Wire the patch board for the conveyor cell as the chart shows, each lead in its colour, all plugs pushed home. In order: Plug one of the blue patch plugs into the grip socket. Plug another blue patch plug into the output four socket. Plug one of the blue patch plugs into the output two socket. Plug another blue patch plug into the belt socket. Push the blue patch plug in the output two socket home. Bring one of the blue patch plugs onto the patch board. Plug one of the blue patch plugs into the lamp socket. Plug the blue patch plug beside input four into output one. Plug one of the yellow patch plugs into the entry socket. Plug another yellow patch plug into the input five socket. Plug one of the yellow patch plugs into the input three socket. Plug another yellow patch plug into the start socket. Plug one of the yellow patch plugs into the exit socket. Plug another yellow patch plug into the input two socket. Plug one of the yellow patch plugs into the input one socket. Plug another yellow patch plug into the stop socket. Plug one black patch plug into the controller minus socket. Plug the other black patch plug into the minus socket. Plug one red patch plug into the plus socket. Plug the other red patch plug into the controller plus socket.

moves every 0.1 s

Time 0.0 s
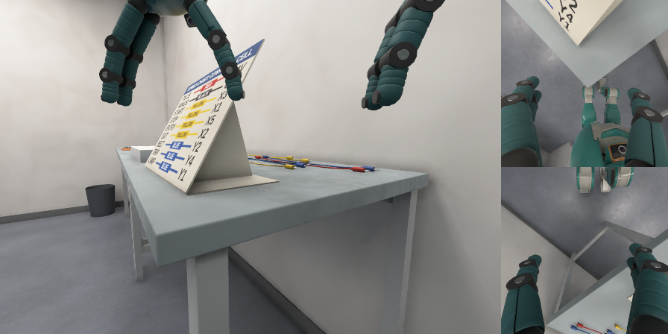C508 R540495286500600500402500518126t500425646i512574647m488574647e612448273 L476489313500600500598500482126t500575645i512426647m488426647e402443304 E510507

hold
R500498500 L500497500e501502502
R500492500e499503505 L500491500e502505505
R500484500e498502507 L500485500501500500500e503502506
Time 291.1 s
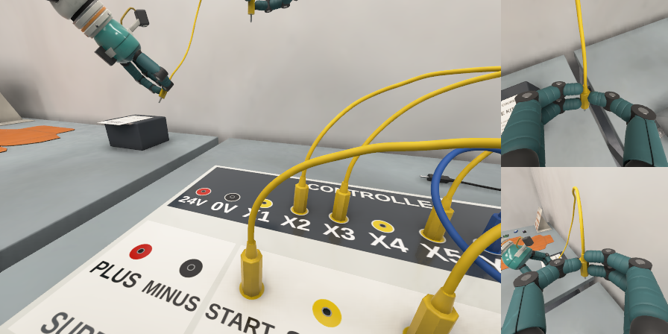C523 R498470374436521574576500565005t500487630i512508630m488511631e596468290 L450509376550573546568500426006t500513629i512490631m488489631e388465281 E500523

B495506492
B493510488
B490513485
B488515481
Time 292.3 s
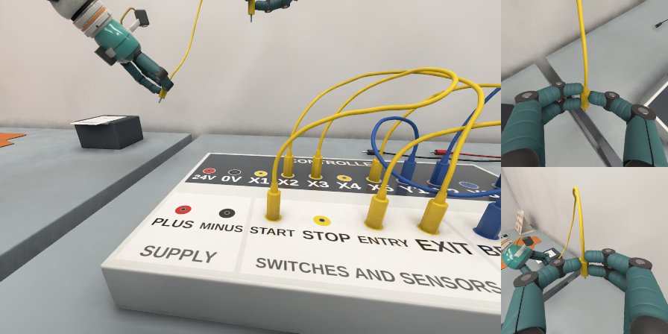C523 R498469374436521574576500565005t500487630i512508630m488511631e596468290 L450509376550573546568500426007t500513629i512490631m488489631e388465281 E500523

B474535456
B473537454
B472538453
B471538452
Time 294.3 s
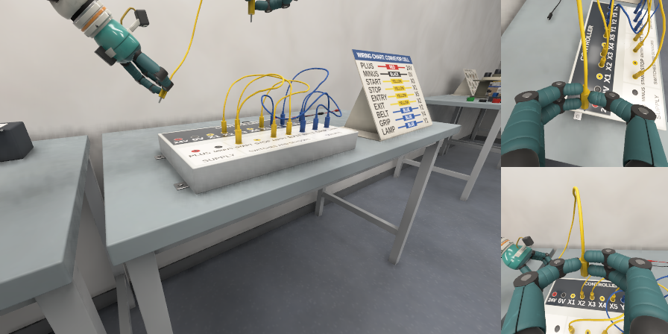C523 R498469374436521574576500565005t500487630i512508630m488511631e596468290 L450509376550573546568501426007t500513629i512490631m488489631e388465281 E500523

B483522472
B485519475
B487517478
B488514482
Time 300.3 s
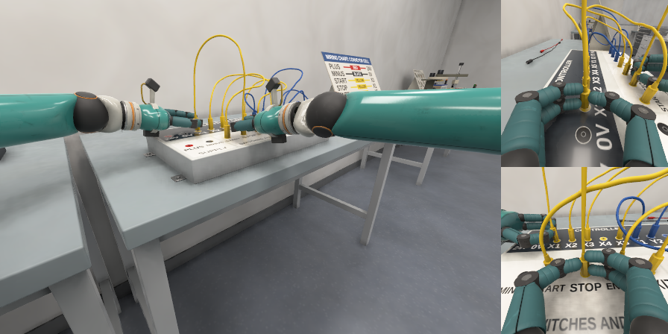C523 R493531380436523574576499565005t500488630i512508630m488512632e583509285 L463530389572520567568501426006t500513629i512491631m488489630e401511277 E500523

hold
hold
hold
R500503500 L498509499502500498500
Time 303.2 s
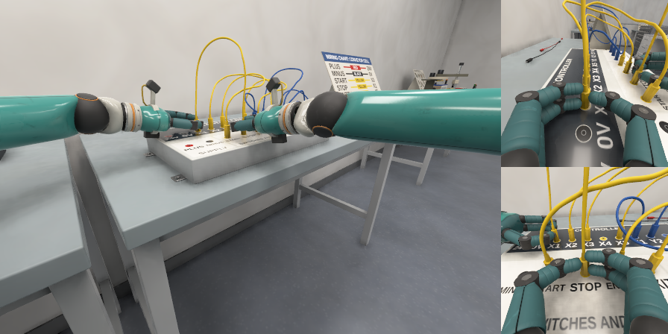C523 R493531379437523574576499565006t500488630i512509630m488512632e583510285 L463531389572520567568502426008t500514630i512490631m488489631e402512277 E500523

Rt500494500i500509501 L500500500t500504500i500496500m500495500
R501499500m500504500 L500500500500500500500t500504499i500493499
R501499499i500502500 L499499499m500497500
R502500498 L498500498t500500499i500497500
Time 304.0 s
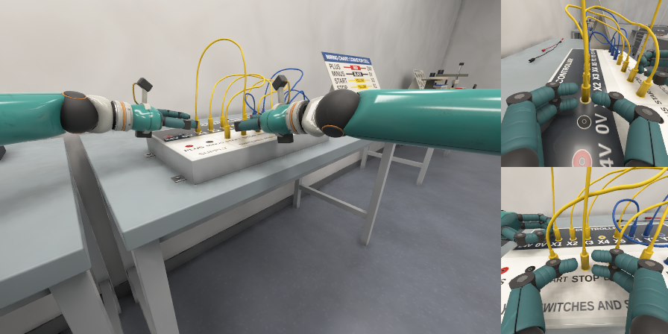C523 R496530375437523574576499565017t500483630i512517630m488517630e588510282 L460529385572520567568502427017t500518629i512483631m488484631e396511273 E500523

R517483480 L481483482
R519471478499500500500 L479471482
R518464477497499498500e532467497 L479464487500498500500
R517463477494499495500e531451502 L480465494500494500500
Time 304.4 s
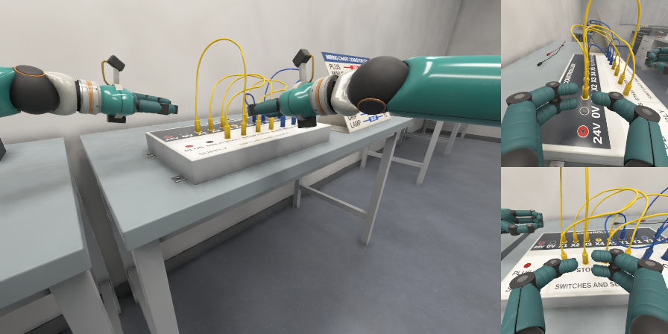C523 R504518366437525573576499565017t500483630i512517630m488517630e601503279 L450518378570520568569502428017t500518629i512483631m488484631e383503267 E500523

R515466475489500491500e526437505 L481468505499490501500
R514470473484500487500e519428505 L481474512496488503500
R515472472482498484500 L484479506492491506500
R515474472481496483500 L487485496487495509500e494434505
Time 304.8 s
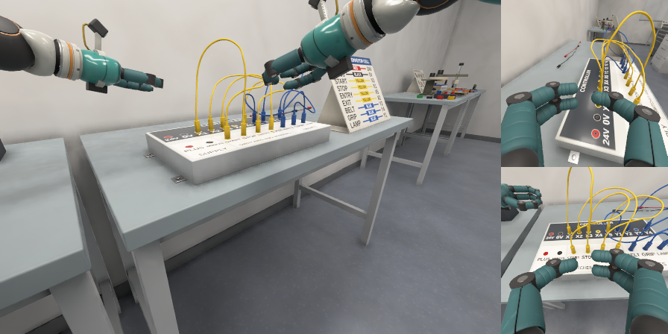C523 R511505354443550566575499566017t500483630i512517630m488517630e610474280 L442506380558528576579502439017t500518629i512483631m488484631e376480268 E500523

R514474474482492483500 L490490487483500512500
R513475475483488483500 L492493481481504515500
R512475476485484483500 L493494480481508516500
R511475479486482484500 L494494480482511516500
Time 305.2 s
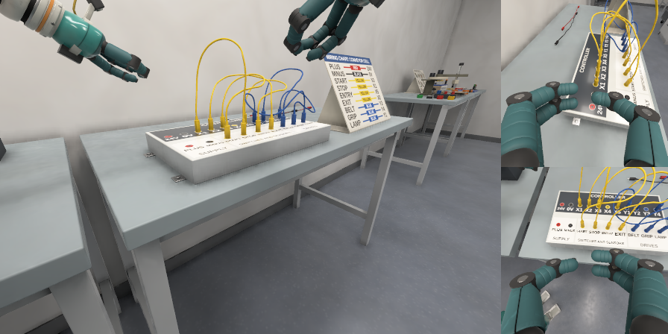C523 R518494342451577542563498577017t500483630i512517630m488517630e610456279 L438502373552558563576502435017t500518629i512483631m488484631e376462268 E500523

R512475486487482484500 L495493481483513515500
R512474494489483483500 L496493481484514516500
R513471504491482484500 L496494481485515517500
R516468512493480487500 L496495481486515518500
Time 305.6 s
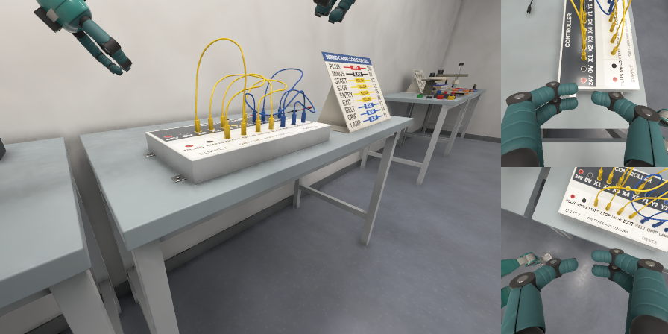C523 R524483339464592517540499592017t500483630i512517630m488517630e601448284 L435499364545582536561501421017t500518629i512483631m488484631e381457273 E500523

R519464517496478492500 L497495482488515518500
R521462518499477496500 L497494483489516518500
R520466516500479498500 L497495484491515517500e519485513
R516472514500483499500 L498496487493512514500
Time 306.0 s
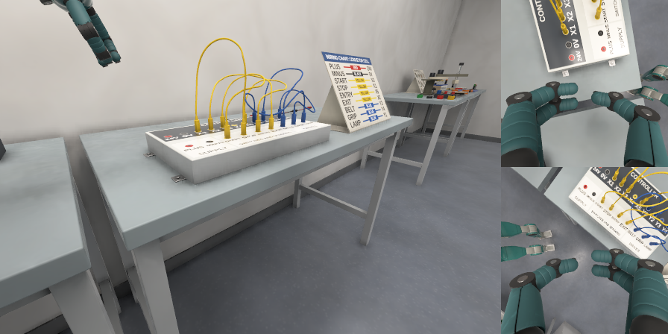C523 R533467345468595502508501600017t500483630i512517630m488517630e590442288 L433497355527596513541501409017t500518629i512483631m488484631e389451279 E500523

R508484508500490499500 L499499493496507508500
hold
R500501501501500500500 L500501500
hold
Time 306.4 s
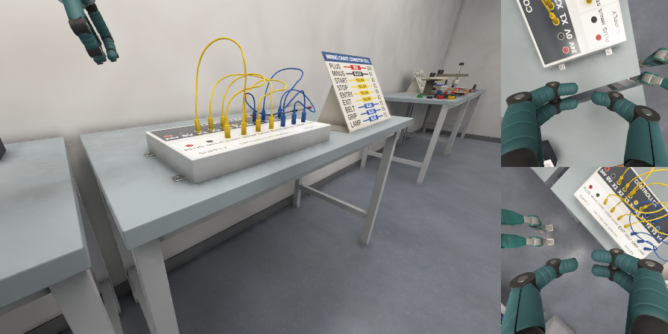C523 R535463347469595499499500600017t500483630i512517630m488517630e586440289 L433496353520598508535500406017t500518629i512483631m488484631e391449280 E500523

hold
L500500500
R500500500
B501499500
B504497502
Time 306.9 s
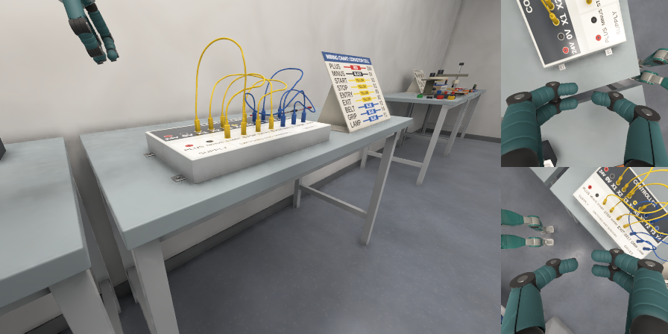C523 R535463348469595500499500600017t500483630i512517630m488517630e586440289 L433496353521598508535500406017t500518629i512483631m488484631e391449280 E500523

B509494504
B514490505
B519487506
B523484508
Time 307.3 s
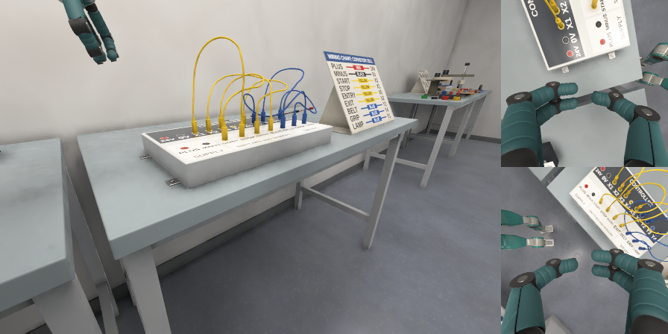C523 R535463348469595500499500600017t500483630i512517630m488517630e586440289 L433496353521598508535500406017t500518629i512483631m488484631e391449280 E500523

B527481511
B531478512
B535475513
B539473514
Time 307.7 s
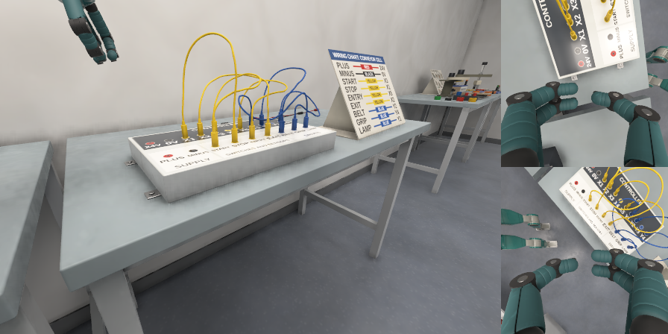C523 R535463348469595500499500600017t500483630i512517630m488517630e586440290 L433496353521598508535500406017t500518629i512483631m488484631e391449280 E500523

B542471516
B545469517
B547467518
B549466518
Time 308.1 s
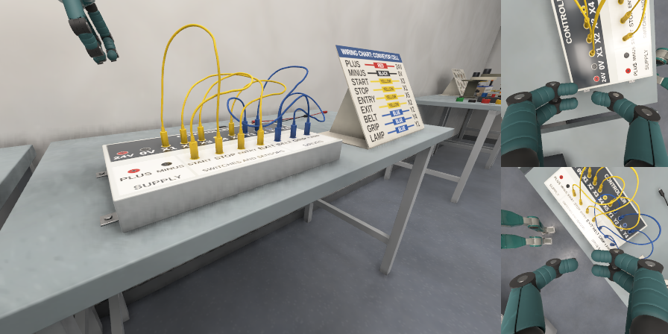C523 R535463348469595500499500600017t500483630i512517630m488517630e586440289 L433496353521598508535500406017t500518629i512483631m488484631e391449280 E500523

B551465519
B553464520
B554463520
B554463520
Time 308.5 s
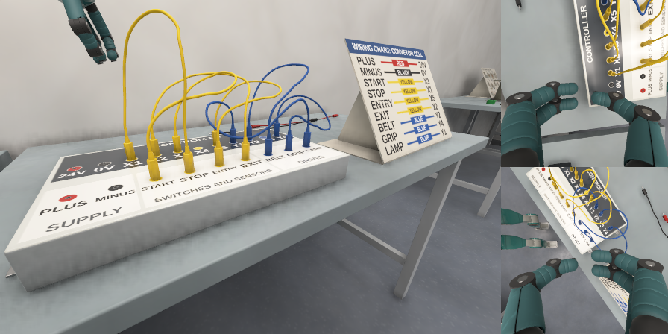C523 R535463348469595500499500600017t500483630i512517630m488517630e586440289 L433496353521598508535500406017t500518629i512483631m488484631e391449280 E500523

B554463520
B553463520
B552463520
B552464519
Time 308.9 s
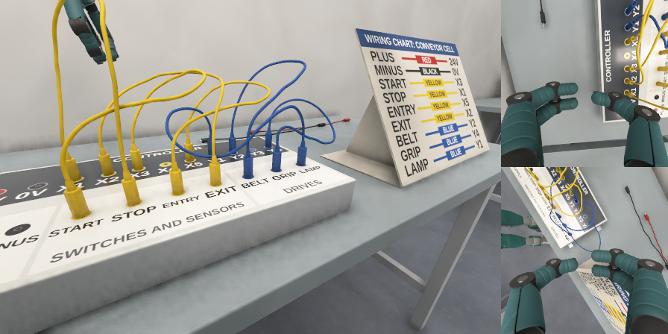C523 R535463348469595500499500600017t500483630i512517630m488517630e586440289 L433496353521598508535500406017t500518629i512483631m488484631e391449280 E500523

B550466518
B548467518
B546468517
B543470516
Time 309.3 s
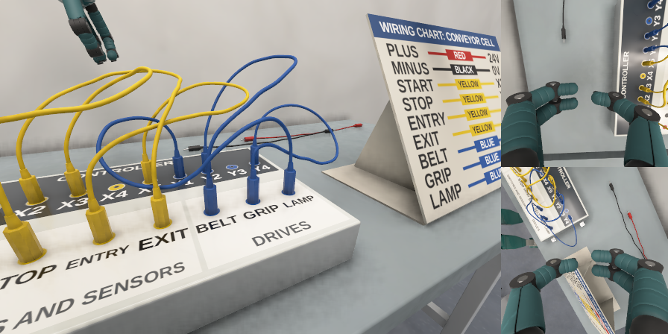C523 R535463348469595500499500600017t500483630i512517630m488517630e586440289 L433496353521598508535500406017t500518629i512483631m488484631e391449280 E500523

B539473515
B536475514
B532477512
B528480511
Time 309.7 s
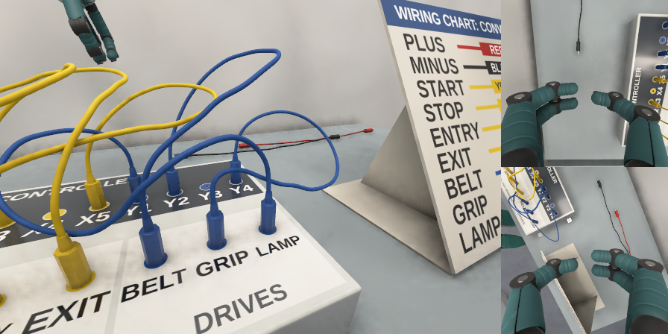C523 R535463348469595500499500600017t500483630i512517630m488517630e586440289 L433496353521598508535500406017t500518629i512483631m488484631e391449280 E500523

B525483509
B520486507
B515489506
B511492504
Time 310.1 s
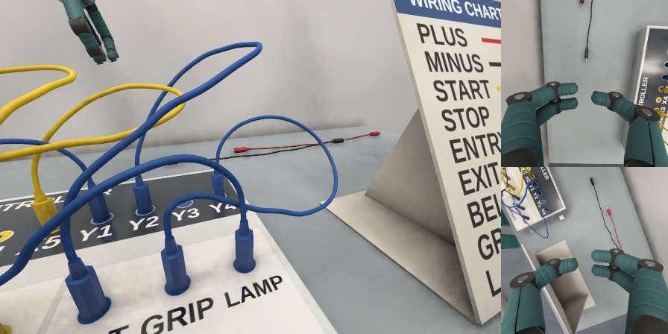C523 R535463348469595499499500600017t500483630i512517630m488517630e586440289 L433496353521598508535500406017t500518629i512483631m488484631e391449280 E500523

B506496502
hold
hold
hold
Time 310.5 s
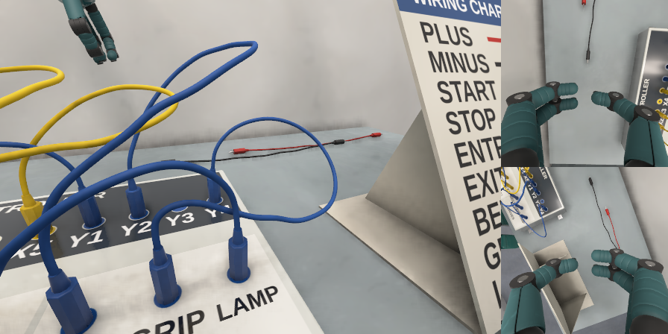C523 R535463348469595500499500600017t500483630i512517630m488517630e586440289 L433496353521598508535500406017t500518629i512483631m488484631e391449280 E500523

hold
hold
L506510502499500503500t500503500i500497500m500497500
L513520503498500506500
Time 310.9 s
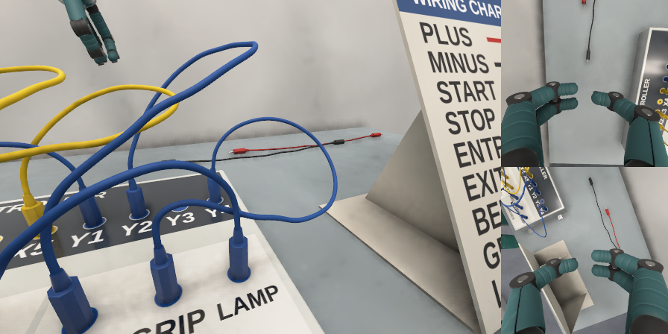C523 R535463348469595500499500600017t500483630i512517630m488517630e586440289 L434498354519598507535500406018t500518629i512483631m488483631e392450281 E500523

L519528505497501507500m500497500
L521532506497501508500
L522535506497500510500
L522534506497500510500
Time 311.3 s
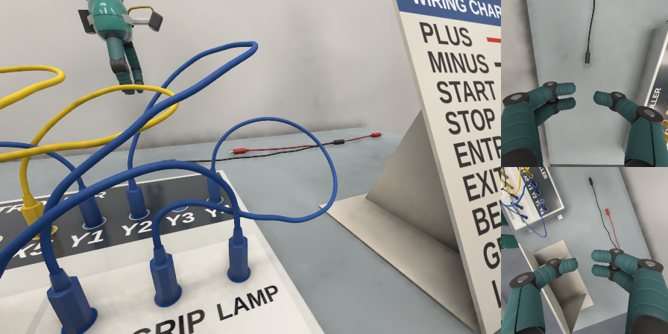C523 R535463348469595500499500600017t500483630i512517630m488517630e586440289 L442512356506600502534500406023t500521629i512481631m488481631e402455289 E500523

L522534505496501509500
L523534506497501509500e537513516
L522535506497501510500e541514514
L522534506497500510500
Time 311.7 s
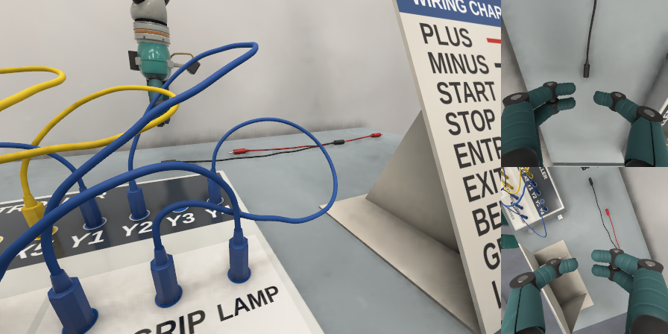C523 R535463348469595500499500600017t500483630i512517630m488517630e586440289 L452527359491600497533500406023t500521629i512481631m488481631e419461296 E500523

L519535505497500508500
L516533504498501507500
L510527502499501505500
L505521501
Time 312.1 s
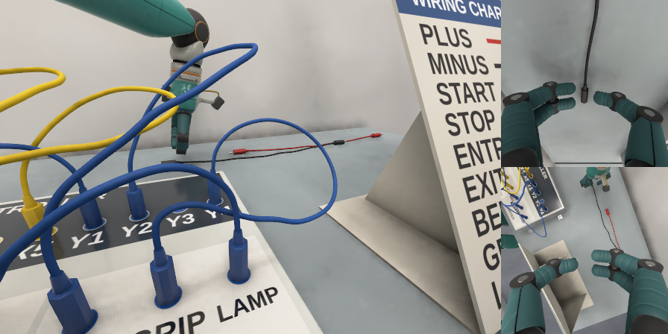C523 R535463348469595500499500600017t500483630i512517630m488517630e586440289 L458541360481598493533499405023t500521629i512481631m488481631e435471299 E500523

L501512501
hold
hold
hold
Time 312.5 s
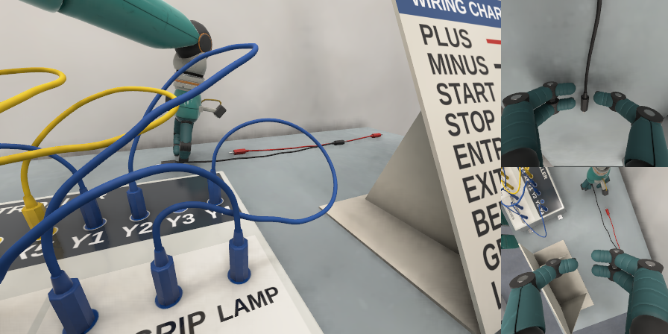C523 R535463347469595500499500600017t500483630i512517630m488517630e586440289 L459544361481598493533500405023t500521629i512481631m488481631e437473299 E500523

L493504497500499500500
L485508495
L484510495500499500500
L489508496
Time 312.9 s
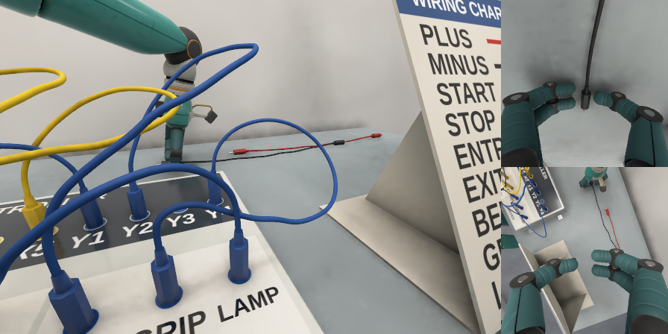C523 R535463348469595500499500600017t500483630i512517630m488517630e586440289 L454547359481598493534500406023t500521629i512481630m488481631e431474298 E500523

L495505497
hold
hold
Li500499502
R500501500t500497500i500503500m500502500 Lt500494500i500502502m500504500
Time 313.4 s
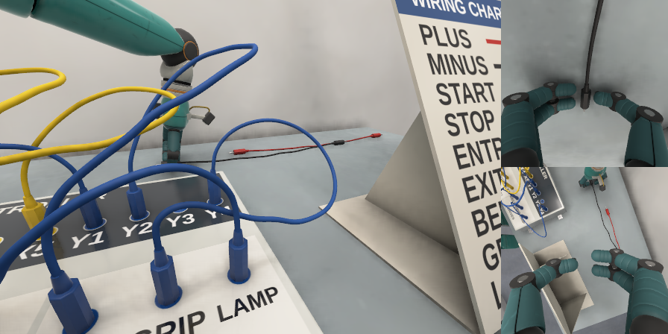C523 R535463348469595500499500600017t500483630i512517630m488517630e586440289 L453548358481598493534500406023t500521629i512481629m488481631e429474298 E500523

R502505501 L503500501i500503502m500505500
R505510501500500499500i500502500m500502500 L506498502m500505500
R507512501500500498500 Lt500497500i500504501m500505500
R507513502 Lt500498500i500505500m500505500
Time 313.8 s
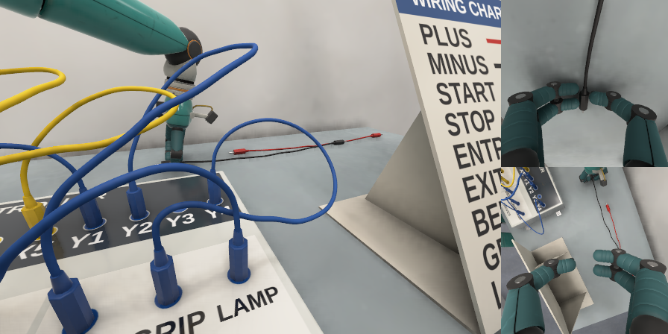C523 R538467348470595500499500600022t500480630i512519630m488519631e588442289 L454547359481598493534500406012t500515629i512485631m488486631e431474298 E500523

R506515502500500499500 Lt500497500i500505500m500505500
R507517502500500498500 Lt500497500i500505500m500505500
R509518502500500498500 Lt500502500i500505500m500499500
R510518502500500498500 Lt500501499i500501500m500501499
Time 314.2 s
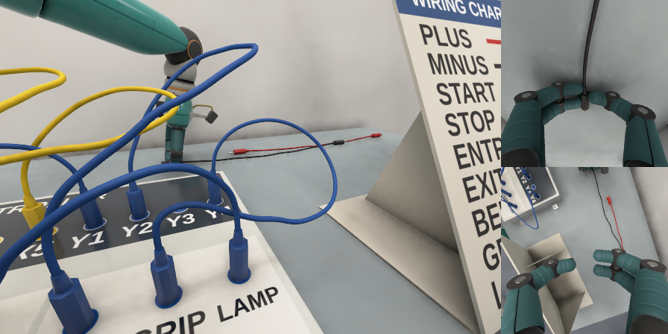C523 R541475349473596500499500600022t500480630i512519630m488519631e591445289 L454547359481598493534500406008t500515630i512490631m488488631e431474298 E500523

R509519502500500498500 Lt500493496i500505497m500507496
R509519502500500498500 Lt500485491i500510493m500513493
R509519502500501498500 Lt500481487i500514490m500516490
R509518502500501498500 L500499500t500481487m500517490
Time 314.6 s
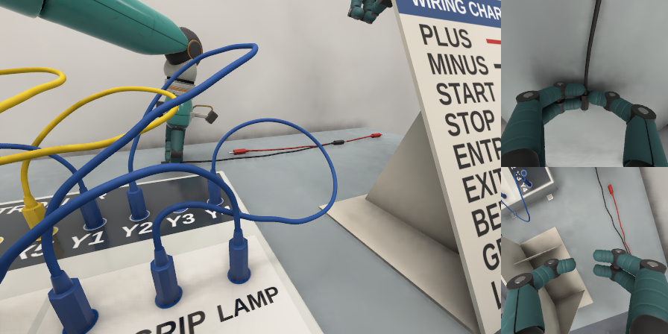C523 R545483350476597500500500600022t500480630i512519630m488519631e594449288 L454547359481598493534500406006t500513630i512492629m488489631e431474298 E500523

R509519502500500498500 L500493500i500513492
R509519502500500498500 L500485500t500481486m500518490
R509519502500500498500 L500478500501501497500e488483499
R509518502500500498500e505504498 L500475499502503493500i500514491e478479497
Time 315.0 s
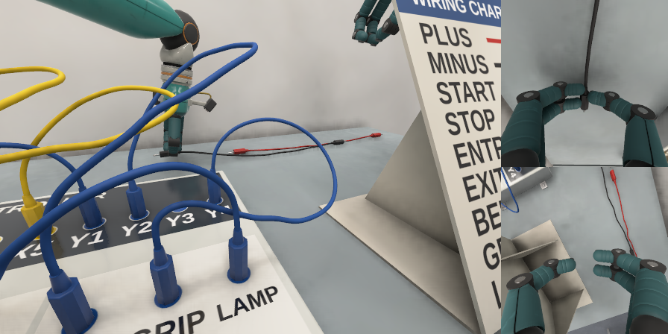C523 R549492351479598500500500600022t500480630i512519630m488519631e597453288 L454539359484598494533500405005t500513630i512492630m488489631e428470298 E500523

R509518502500500498500 L500471497504505488500
R509518502500500498500 L500469496505506484500
R509520502500500498500 L499469495505507481500
R509519502500500498500 L499470495504508480500
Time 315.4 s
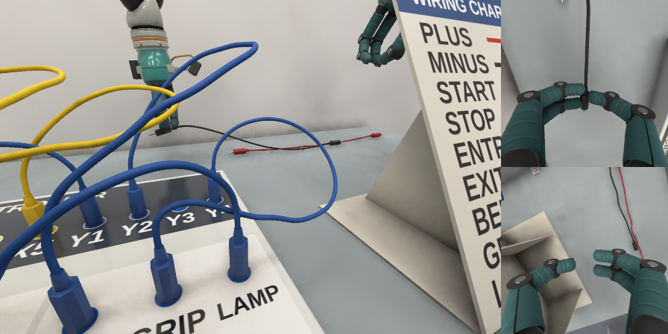C523 R554500352482598500500500600022t500480630i512519630m488519631e599455287 L455526357508600502523500403005t500513630i512492630m488489631e411462294 E500523

R509518502500500498500 L500470494504508480500
R508517502500500498500 L501471493503508480500
R508516502500501498500 L501473489502507479500
R507514501 L503475487502507480500
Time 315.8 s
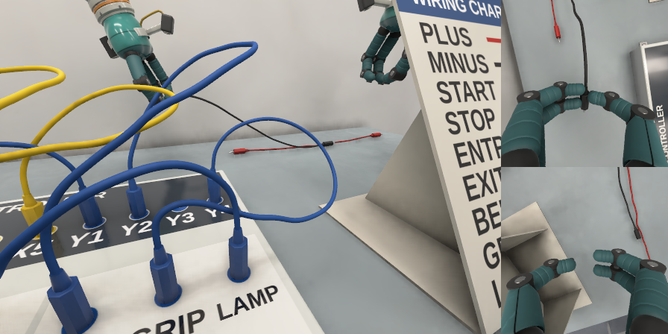C523 R557507352485599500501500600022t500480630i512519630m488519631e600458287 L456514353539592504511500401005t500513630i512492630m488489631e397462287 E500523

R506512501501500499500 L503478487502507482500e479502487
R506511501501500498500 L503483488501506485500e484501489
R504507501500500499500 L502491493500503492500
hold
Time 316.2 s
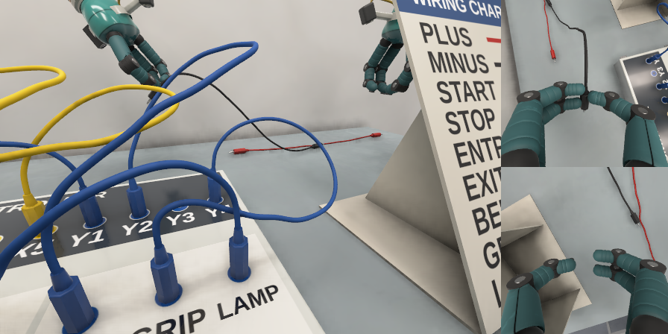C523 R559511353486599500500500600022t500480630i512519630m488519631e601460287 L458507349554584503504501400005t500513630i512492630m488489631e390462282 E500523

L500500500
hold
R499500500 L500500500500500499500
hold
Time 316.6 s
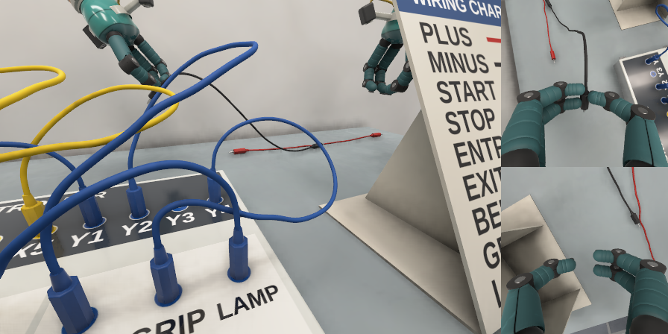C523 R559511353486599500500500600022t500480630i512519630m488519631e601460287 L458507349555584502504500400005t500513630i512492630m488489631e390462282 E500523

R499500500
R499500499
hold
R500500500
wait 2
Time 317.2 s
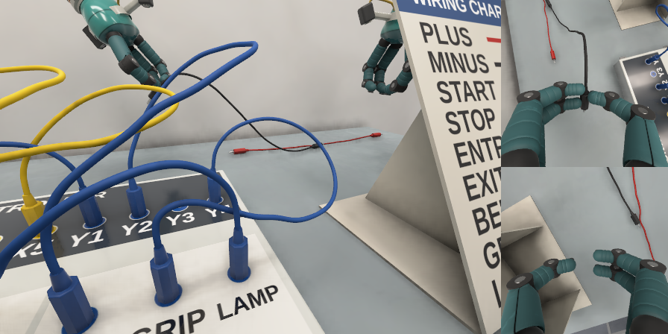C523 R559511353486599500500500600022t500480630i512519630m488519631e601460287 L458507349555584502504500400005t500513630i512492630m488489631e389463282 E500523

B499501502
B498505509
B496511520
L498500500500500500500 B494517533
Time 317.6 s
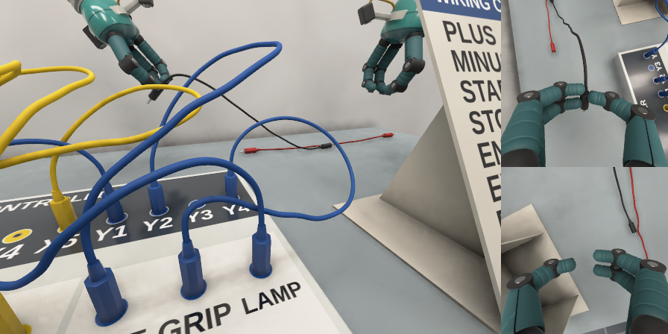C523 R559511353486599500500500600022t500480630i512519630m488519631e603460286 L458507349554584502504500400005t500513630i512492630m488489631e391462283 E500523

B492523543
B490527552
B488530558
B487532562
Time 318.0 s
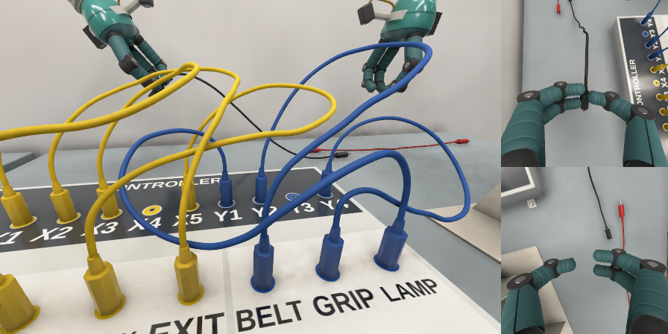C523 R559511353486599500500500600022t500480630i512519630m488519631e605460285 L458507349555584502504500400005t500513630i512492630m488489631e393462285 E500523

B487534564
B488533564
B488531561
B489528555
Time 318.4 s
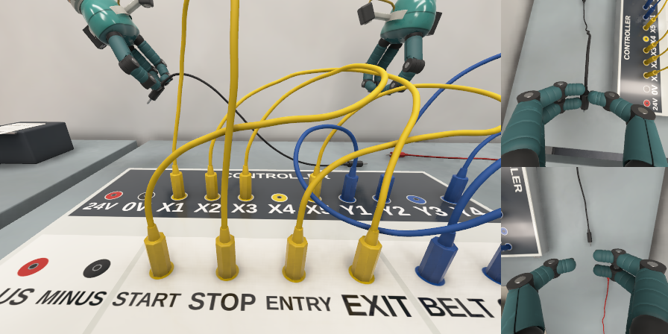C523 R559511353486599500500500600022t500480630i512519630m488519631e605460285 L458508349555584502504500400005t500513630i512492630m488489631e393462284 E500523

B491525547
B493520538
B495514528
B497508516
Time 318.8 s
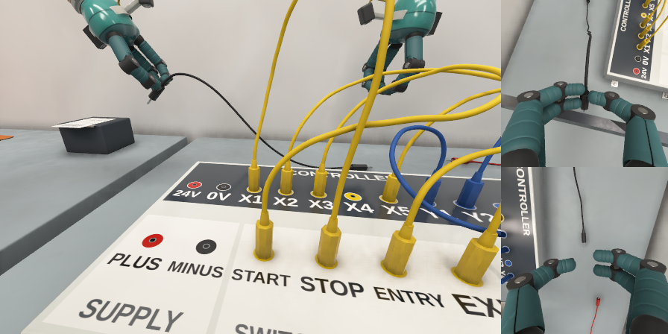C523 R559511353486599500500500600022t500480630i512519630m488519631e602460286 L458508349555584502504500400005t500513630i512492630m488489631e391463283 E500523

hold
hold
hold
hold
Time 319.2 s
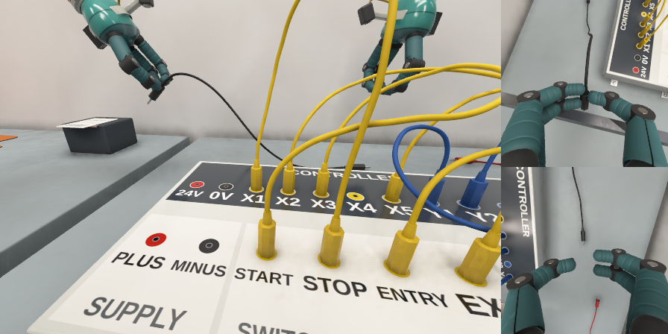C523 R559511353486599500500500600022t500480630i512519630m488519631e601460287 L458507349555584502504500400005t500513630i512492630m488489631e389462282 E500523

hold
hold
hold
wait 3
R494514500500500495500
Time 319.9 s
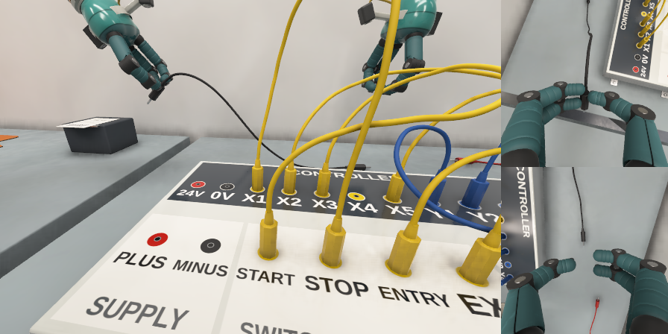C523 R559511353486599500500500600022t500480630i512519630m488519631e601460287 L458507349555584502504500400005t500513630i512492630m488489631e390462282 E500523

R487530499500500489500
R481542499500500485500
R479546499500500484500
R481547498500500485500
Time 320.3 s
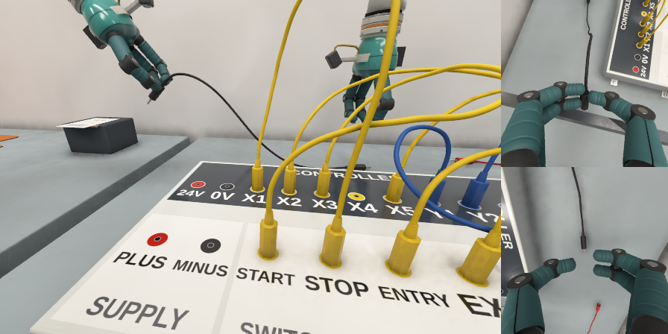C523 R552528352506600500500500600022t500480630i512519630m488519631e592466292 L458507349555584502504500400005t500513630i512492630m488489631e390462282 E500523

R484544499500500487500e471516513
R489536499500500491500
R495526499500500495500
R499514500
